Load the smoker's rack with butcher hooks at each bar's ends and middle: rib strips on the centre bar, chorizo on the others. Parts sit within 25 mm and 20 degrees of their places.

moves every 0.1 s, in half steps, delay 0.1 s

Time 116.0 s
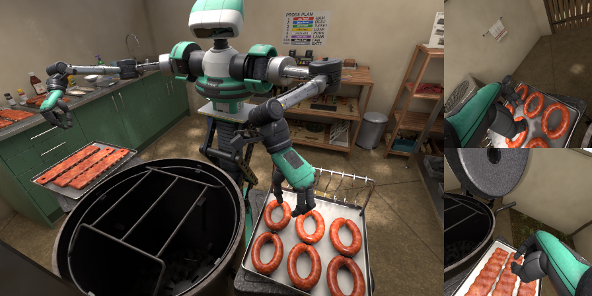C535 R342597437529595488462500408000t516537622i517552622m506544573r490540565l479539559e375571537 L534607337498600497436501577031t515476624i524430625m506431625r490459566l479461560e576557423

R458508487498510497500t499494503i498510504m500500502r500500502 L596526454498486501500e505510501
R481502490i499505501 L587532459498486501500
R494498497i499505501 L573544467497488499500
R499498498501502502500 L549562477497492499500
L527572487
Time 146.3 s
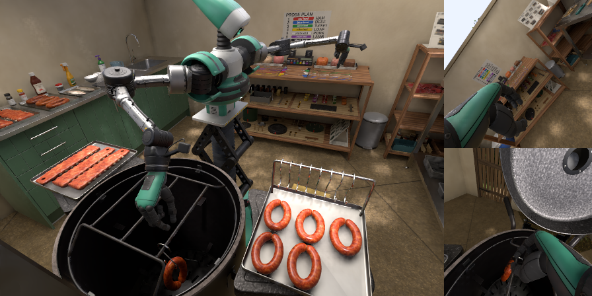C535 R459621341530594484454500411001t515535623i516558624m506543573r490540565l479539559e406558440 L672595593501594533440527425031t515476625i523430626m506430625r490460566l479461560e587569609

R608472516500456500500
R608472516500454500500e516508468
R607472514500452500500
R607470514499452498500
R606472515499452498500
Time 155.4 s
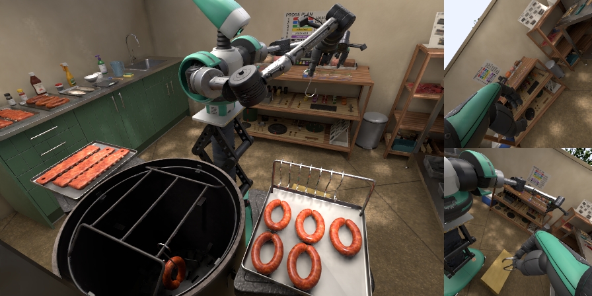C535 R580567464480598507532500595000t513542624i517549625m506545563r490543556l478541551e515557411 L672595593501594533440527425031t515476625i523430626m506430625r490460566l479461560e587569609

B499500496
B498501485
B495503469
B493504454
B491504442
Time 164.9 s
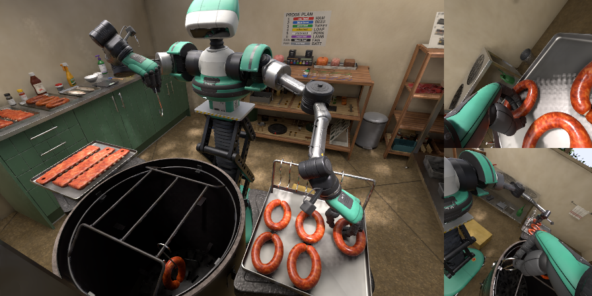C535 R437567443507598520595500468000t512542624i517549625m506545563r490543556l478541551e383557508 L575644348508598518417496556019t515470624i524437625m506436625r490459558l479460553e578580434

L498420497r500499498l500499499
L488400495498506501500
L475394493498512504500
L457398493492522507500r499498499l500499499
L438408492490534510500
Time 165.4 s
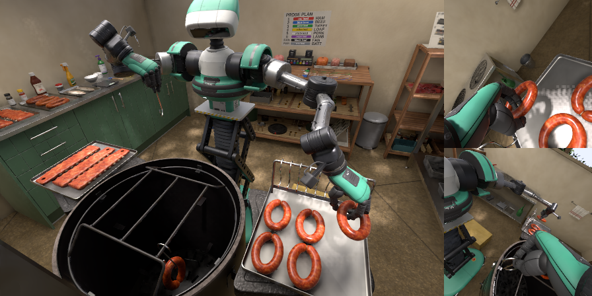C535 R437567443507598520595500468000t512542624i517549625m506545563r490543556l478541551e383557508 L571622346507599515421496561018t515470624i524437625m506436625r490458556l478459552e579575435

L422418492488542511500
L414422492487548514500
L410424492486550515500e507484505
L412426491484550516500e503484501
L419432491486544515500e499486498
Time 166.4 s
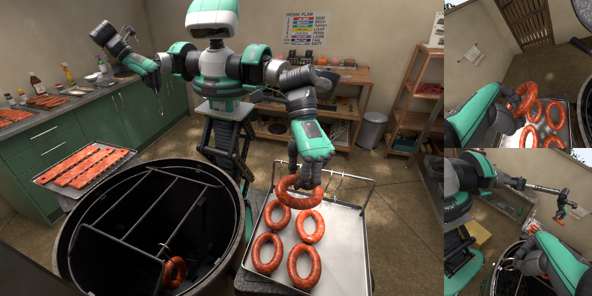C535 R437567443507598520595500468000t512542624i517549625m506545563r490543556l478541551e383558508 L535590342491600497476501597018t515469624i524437625m506436625r490457556l478458551e581568435

hold
hold
hold
hold
L492498507499504503500
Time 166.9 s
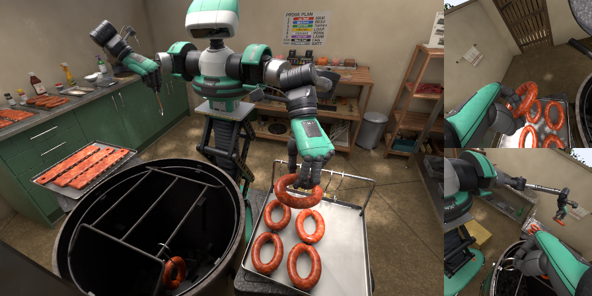C535 R437567443507598520595500468000t512542624i517549625m506545563r490543556l478541551e384558508 L535590342490599497476501597018t515469624i524437625m506436625r490457556l478458551e581568435

L482498517501512506500
L464500534502522511500
L447500549503532517500
L431500565506542522500
L422500573509550527500
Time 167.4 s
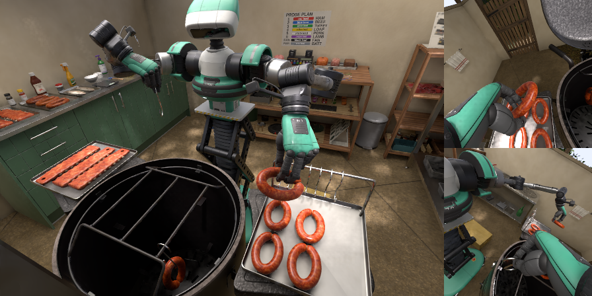C535 R437567443507598520595500468000t512542624i517549625m506545563r490543556l478541551e383558508 L526590350481598501494497600018t515469624i524437625m506436625r490457556l478458551e584569438

L417500576508554530500
L414502575509556532500
L414502575508558534500
L414502575508558534500
L414500575508560534500
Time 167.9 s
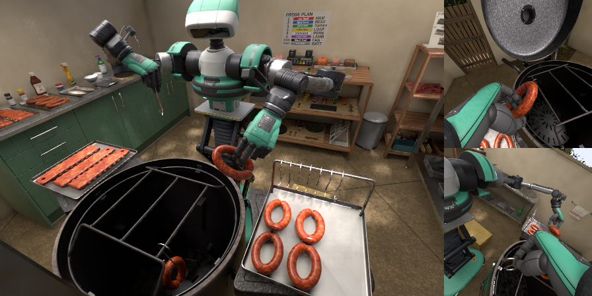C535 R437567443507598520595500468000t512542624i517549625m506545563r490543556l478541551e383558508 L501591372460588526548496588018t515469624i524437625m506436625r490457556l478458551e588570441

L411502574510560533500e477516481
L412502572510560533500e466520473
L410504573510558533500e456528468
L409506575509556532500e448536465
L411506574509554532500e438542464
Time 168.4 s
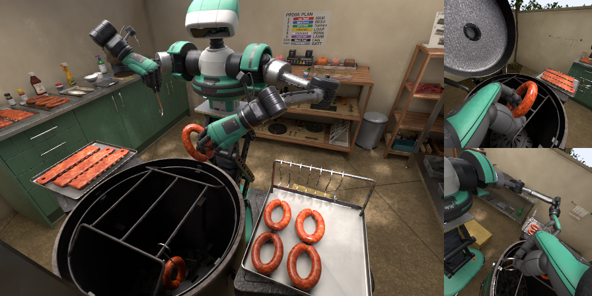C535 R437567443507598520595500468000t512542624i517549625m506545563r490543556l478541551e383557508 L481591391458574553583507556018t515469624i524437625m506436625r490457556l478458551e582575436

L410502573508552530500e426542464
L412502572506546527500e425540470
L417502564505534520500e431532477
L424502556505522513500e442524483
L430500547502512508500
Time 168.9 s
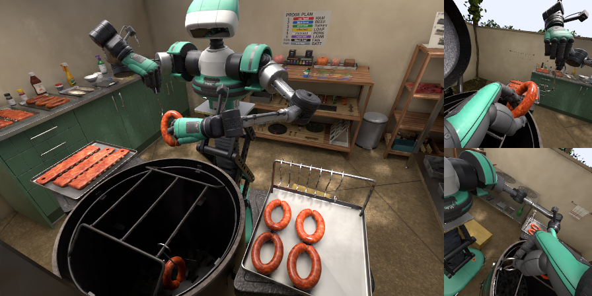C535 R437567443507598520595500468000t512542624i517549625m506545563r490543556l478541551e383557508 L458592410468562572595525520018t515470624i524437625m506436625r490457556l478458551e564585428

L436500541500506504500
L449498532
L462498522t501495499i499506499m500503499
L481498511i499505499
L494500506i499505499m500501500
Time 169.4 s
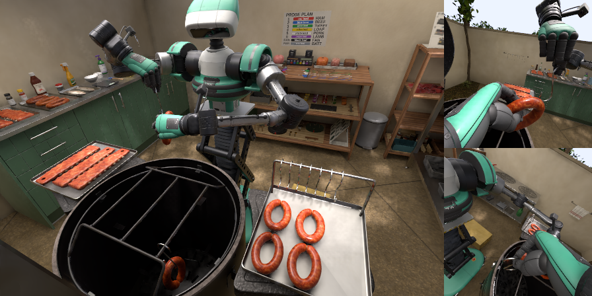C535 R437567443507598520595500468000t512542624i517549625m506545563r490543556l478541551e383557508 L445592418470561574595527516000t515457621i523445623m506445622r490457556l478458551e554588426

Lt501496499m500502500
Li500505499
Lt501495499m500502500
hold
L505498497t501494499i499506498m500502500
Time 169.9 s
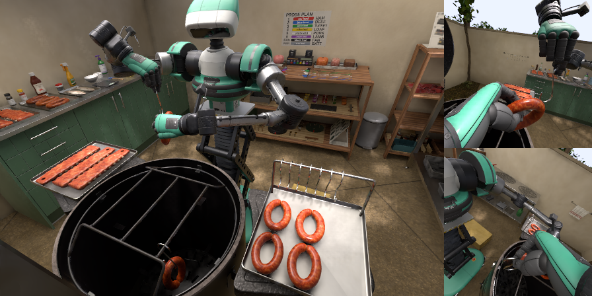C535 R437567443507598520595500468000t512542624i517549625m506545563r490543556l478541551e383557508 L444592419470561574595527517000t515458622i523446624m506447622r490457556l478458551e554588426

L513498490t501493498
L528498477m500502499
L546500464502498499500t501492498i499507498m500502499
L564500451501494497500e536486507
L579498441500488493500e550476510
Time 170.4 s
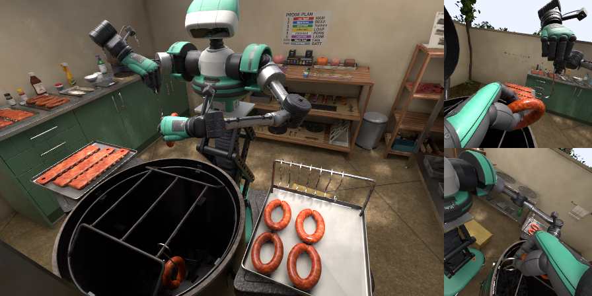C535 R437567443507598520595500468000t512542624i517549625m506545563r490543556l478541551e383558508 L451592413469560574595527518000t514458623i524446624m506448622r490457556l478458551e556588426

L586496437499478487500t502491497i498508497m500502499
L587498438501468481500
L586498441500460477500
L586496441501454474500
L588496440501452474500
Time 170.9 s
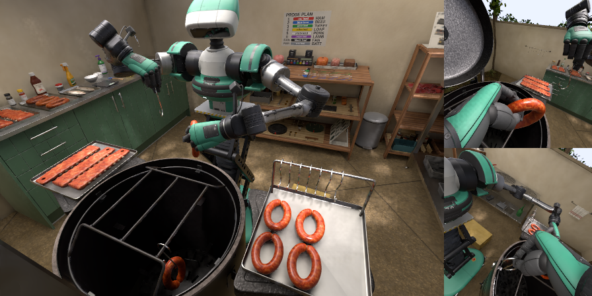C535 R437567443507598520595500468000t512542624i517549625m506545563r490543556l478541551e383557508 L473592396460565564589512543000t514458623i524446624m506448622r490457556l478458551e572581431

L586498441501452474500
L584498442500454472500
L583498440500454472500
L585502439500452472500
L586504441501452474500
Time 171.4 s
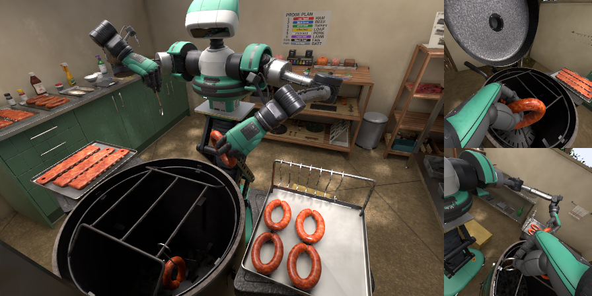C535 R437567443507598520595500468000t512542624i517549625m506545563r490543556l478541551e383557508 L496592379453576545563493577000t514458623i524446624m506448622r490457556l478458551e586573439

L586506441501452474500
L584510442502452471500
L584512442502452471500
L583516443500452472500
L583520443500452472500t503491497i498509496
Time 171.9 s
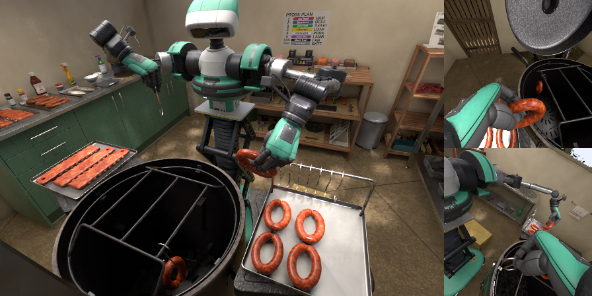C535 R437567443507598520595500468000t512542624i517549625m506545563r490543556l478541551e383557508 L518595363457586526521482596000t514458623i524446624m506448622r490457556l478458551e590570443

L581522444500454472500
L579524445502454471500e488496486
L578526448502452471500
L576526447500452472500
L574532448500452472500
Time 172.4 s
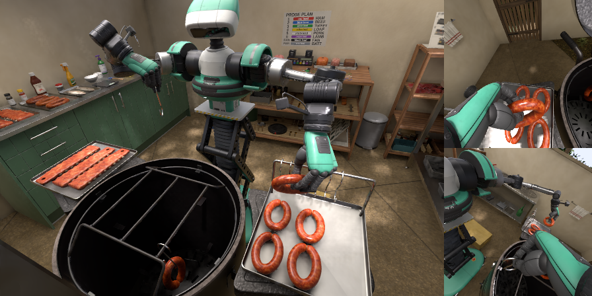C535 R437567443507598520595500468000t512542624i517549625m506545563r490543556l478541551e383557508 L541602348471595511475481595000t515458623i524447624m506448622r490457556l478458551e588569441

L574534448502452471500
L572534449502452471500
L567530452501456474500
L560528456500462477500
L552524463501468481500
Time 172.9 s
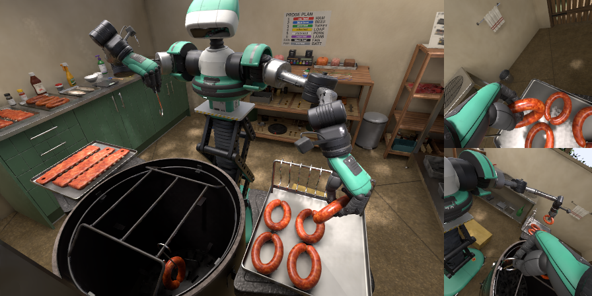C535 R437567443507598520595500468000t512542624i517549625m506545563r490543556l478541551e383557508 L561610334491599504435491576000t515458623i524447624m506448622r490457556l478458551e578571433

L540520470502474483500
L527514480502482487500
L516510488499488491500
L508504493500494496500
hold
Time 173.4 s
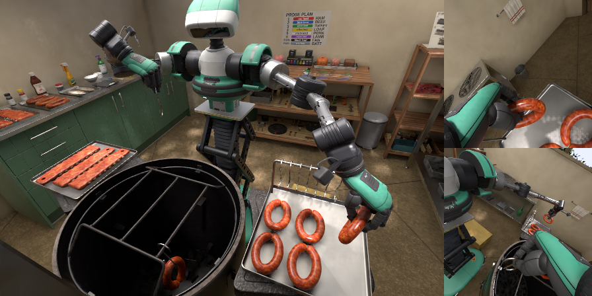C535 R437567443507598520595500468000t512542624i517549625m506545563r490543556l478541551e383557508 L570613328501600503422499562000t515458623i524447624m506448622r490457556l478458551e566572427

hold
L500500500499500498500
hold
hold
L503504501495498496500
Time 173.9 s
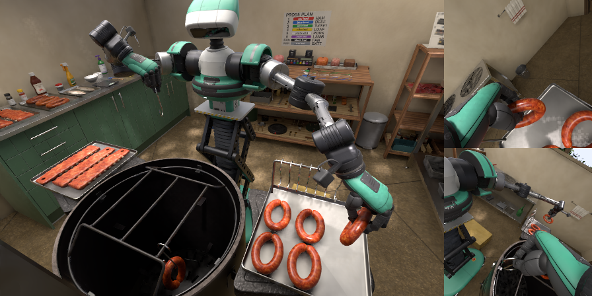C535 R437567443507598520595500468000t512542624i517549625m506545563r490543556l478541551e383557508 L570614328502600503422499562000t515458623i524447624m506448622r490457556l478458551e565572427

L504512500489494493500
L506526499479490487500
L510536497471488482500
L511542496466486478500
L511544496466486478500e514516508
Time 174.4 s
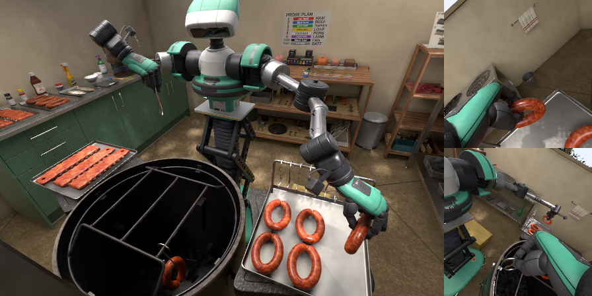C535 R437567443507598520595500468000t512542624i517549625m506545563r490543556l478541551e383557508 L572620326513598487418518555000t515458623i524447624m506448622r490457556l478458551e570575429

L510542497471488482500e504516502
L508538498479490487500
L502536499489494493500
L500534500
L501532502
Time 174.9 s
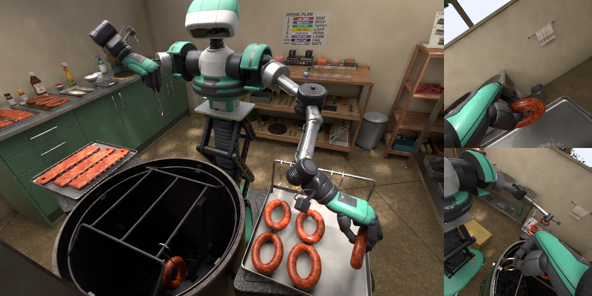C535 R437567443507598520595500468000t512542624i517549625m506545563r490543556l478541551e383557508 L574630325527592470418538543000t515458623i524447624m506449622r490457556l478458551e571580430

L497530502
L490522506503500505500
L482514508507502512500
L476510511510502517500
L476510511511504519500
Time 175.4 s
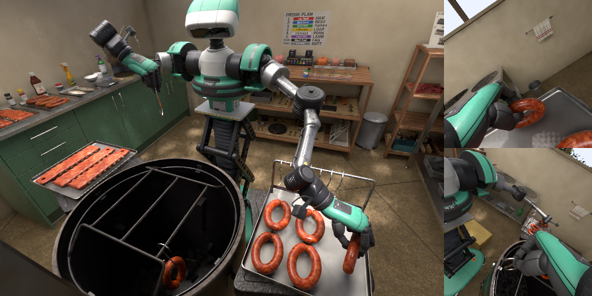C535 R437567443507598520595500468000t512542624i517549625m506545563r490543556l478541551e383557508 L572637326521594472416532544000t515458623i524447624m506449622r490457556l478458551e569582430

L476514511512504521500
L478516510513504523500t503491497
L477524509513504523500i498507498
L482526506512504521500
L487520505508504518500
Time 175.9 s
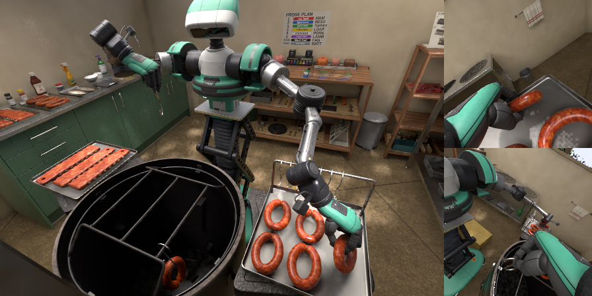C535 R437567443507598520595500468000t512542624i517549625m506545563r490543556l478541551e383557508 L565641330503598483414511549000t516457623i523449624m506448622r490457556l478458551e570582430

L491514505506502515500t502493497i499503499m500503499
L496510505505502509500t500497499i500501499m500501499
Lt500501500i500499500m500499500
L500502500501500502500t500501500i500499500m500498500
Lt500502500i500498500m500498500
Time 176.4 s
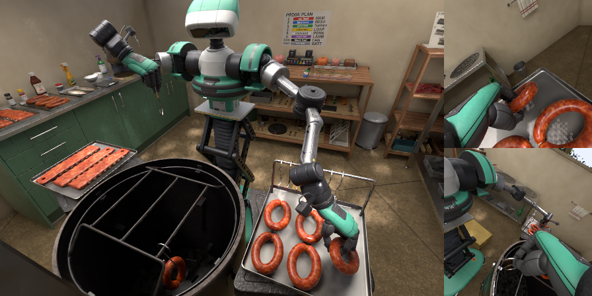C535 R437567443507598520595500468000t512542624i517549625m506545563r490543556l478541551e383557508 L563644331495599488414502551000t515459623i523448624m506448622r490457555l478458551e570583431

Lt500502500i500497500m500497500
Lt500506500i501493500m500493501r500501501l500501501
Lt500515500i501486501m500486502r500501502
Lt500517500i500485501m500483502r500502506l501502505
Lt500513501i500489501m500486502r500501504l501501503
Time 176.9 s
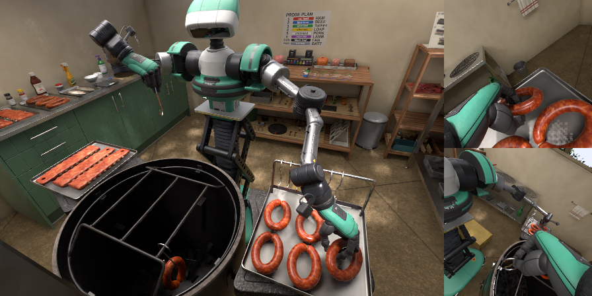C535 R437567443507598520595500468000t512542624i517549625m506545563r490543556l478541551e383557508 L563644331494599488414501551018t515470623i524438624m506437624r490458557l478459552e570583431

Lt500507501m500494501r500502507l501501506
Lt500502501m500500501
Lt500499500m500502500r500501504l501501504
Lt500498500m500502500r500500502l500500502
Lt500498500i500499500l500500501
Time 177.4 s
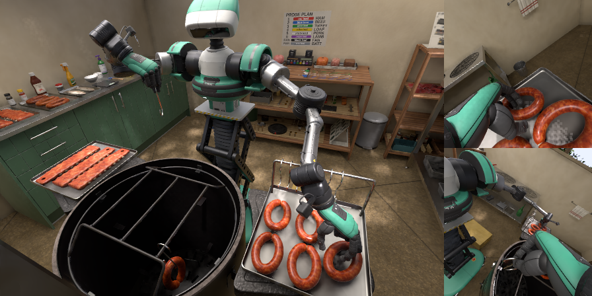C535 R437567443507598520595500468000t512542624i517549625m506545563r490543556l478541551e383557508 L563644330494599488414501551035t515479624i524430625m506428625r490460565l479461559e570583431

hold
hold
L503500501500508500500
L504500502501518497500
L507500505502530496500
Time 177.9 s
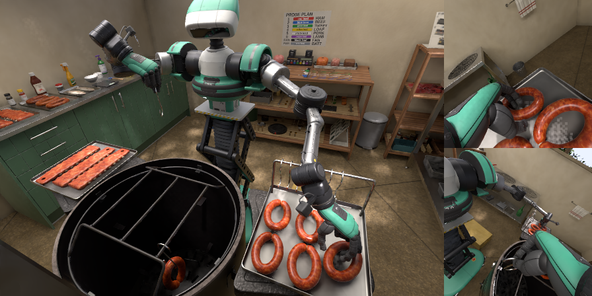C535 R437567443507598520595500468000t512542624i517549625m506545563r490543556l478541551e383557508 L563644331494599488416501554033t515477624i524429625m506429625r490460566l478461559e571583431

L508498507504540495500
Ri502487495 L511500507504546495500
L508500507504548495500
L508500507502548496500
L507500505502544496500
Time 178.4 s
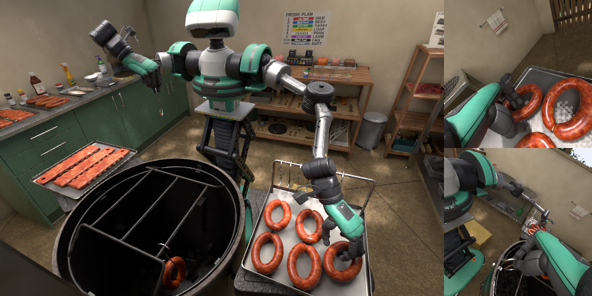C535 R437567443507598520595500468000t512541624i517549625m506545563r490543556l478541551e383557508 L565645332495600494442502581033t515477624i524429625m506429625r490460566l478461559e579581435

L506502503501530497500
L504504502502516499500t500497500i500502500m500503500
L501504502t500495500i500504500m500505500
L500502500500502500500
Lt500496500i500504500m500505500
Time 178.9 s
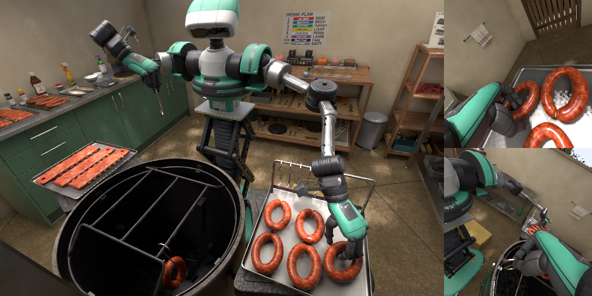C535 R437567443507598520595500468000t512541624i517548625m506545563r490543556l478541551e383557508 L567645333496600497459502591027t515474624i524432625m506433625r490460566l478461559e583580438

Lt500501500i500504500m500505500
Lt500501500i500504500m500505500
Lt500498500i500499500m500501500
Lt501490498i499501500m500501499r500500499l501500499
Lt501484496i499504499m500503498r500500497l501500497
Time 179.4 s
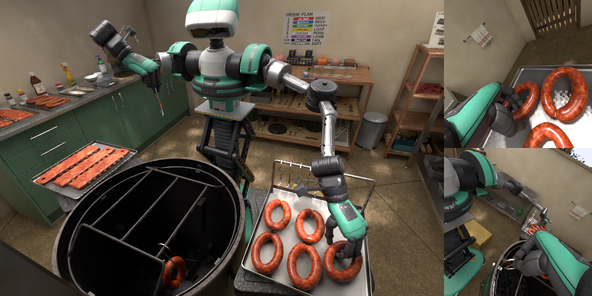C535 R437567443507598520595500468000t512541624i517548625m506545563r490543556l478541551e383557508 L566646333496600496459502591023t515474625i524435625m506437626r490460566l478461559e583580438

Lt501484495i499506498m500506497
Lt501485496i499508498m500509497r500500497
Lt501485496i499508498r500500497l501500498
Lm499509497l501500498
Lr500500497l500500498
Lt501484495r500499497l500500498
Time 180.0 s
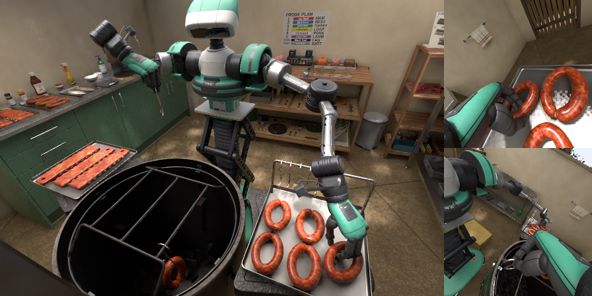C535 R437567443507598520595500468000t512541624i517548625m506545563r490543556l478541551e383557508 L566646333496600496459502591020t515471624i523435625m507437625r490460561l479461555e583580438

L501498502t501483495i499508498l500500498
L501490502r500499497l500499498
L501476502e504486500
L500452500
L499430503r500499499l500499499
